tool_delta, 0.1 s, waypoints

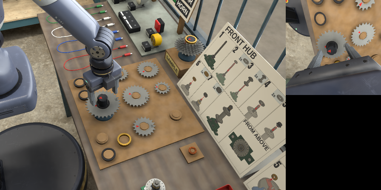R -79 735 595, 0 100 0, 78 0 62, 76. Base. Camera 828, 5 77 63, 100 -7 0

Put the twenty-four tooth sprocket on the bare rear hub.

R499512484500500494526 B500500500
